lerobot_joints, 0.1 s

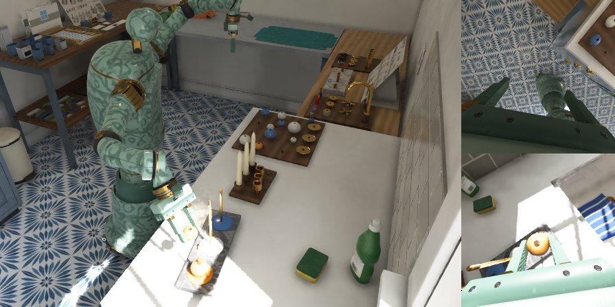R joints 127 92 -95 53 -129 85 -26, 376 -837 176, 45 -38 -81, -64 -77 0, 40. L joints 144 48 -113 89 164 -128 84, 482 306 279, 0 0 -100, 0 -100 0, 110. Torso joints 295. Base. Camera 490 -1536 945, -1 81 -59, 100 1 1
{"right_j1.pos": 127.2, "right_j2.pos": 92.2, "right_j3.pos": -95.2, "right_j4.pos": 53.3, "right_j5.pos": -129.0, "right_j6.pos": 85.2, "right_j7.pos": -26.4, "right_grip.pos": 37, "left_j1.pos": 144.1, "left_j2.pos": 48.3, "left_j3.pos": -113.4, "left_j4.pos": 89.2, "left_j5.pos": 164.1, "left_j6.pos": -127.8, "left_j7.pos": 83.6, "left_grip.pos": 100, "t1.pos": 294.9, "forward.pos": 0.0, "left.pos": 0.0, "turn_left.pos": 0.0}

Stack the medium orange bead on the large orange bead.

{"right_j1.pos": 125.6, "right_j2.pos": 86.8, "right_j3.pos": -96.2, "right_j4.pos": 43.8, "right_j5.pos": -124.4, "right_j6.pos": 81.7, "right_j7.pos": -29.0, "right_grip.pos": 35, "left_j1.pos": 144.2, "left_j2.pos": 48.4, "left_j3.pos": -113.4, "left_j4.pos": 89.2, "left_j5.pos": 164.1, "left_j6.pos": -127.8, "left_j7.pos": 83.6, "left_grip.pos": 100, "t1.pos": 294.9, "forward.pos": 0.0, "left.pos": 0.0, "turn_left.pos": 0.0}
